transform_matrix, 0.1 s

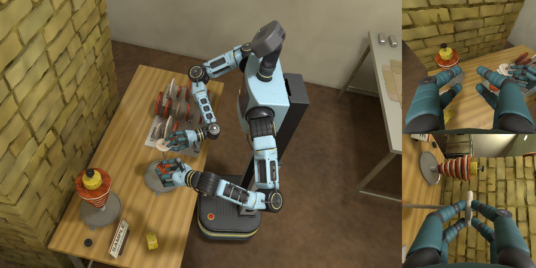R 441 149 288, 94 32 -11, 10 4 99, 4, tips 19 -11 130, 19 10 130, -19 10 130, -19 -11 130. L 451 387 441, 72 -49 -48, -56 -83 0, 26, tips 19 21 131, 19 -21 131, -19 -21 131, -19 21 131. Base. Camera 421 1056 1531, -8 -61 -78, -99 0 10
right matrix: -0.321 0.101 0.942 0.441 0.947 0.040 0.319 0.149 -0.005 0.994 -0.108 0.288; gripper: 0.004; thumb: 0.019 -0.011 0.130; index: 0.019 0.010 0.130; middle: -0.019 0.010 0.130; ring: -0.019 -0.011 0.130
left matrix: 0.396 -0.565 0.724 0.451 -0.274 -0.825 -0.494 0.387 0.876 -0.003 -0.482 0.441; gripper: 0.026; thumb: 0.019 0.021 0.131; index: 0.019 -0.021 0.131; middle: -0.019 -0.021 0.131; ring: -0.019 0.021 0.131
base: 0.000 0.000 0.000

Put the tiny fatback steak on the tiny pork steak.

right matrix: -0.329 0.108 0.938 0.441 0.944 0.046 0.326 0.150 -0.008 0.993 -0.118 0.225; gripper: 0.000; thumb: 0.019 -0.005 0.128; index: 0.019 -0.002 0.125; middle: -0.019 -0.003 0.124; ring: -0.019 0.000 0.126
left matrix: 0.396 -0.565 0.724 0.451 -0.275 -0.825 -0.494 0.387 0.876 -0.004 -0.482 0.440
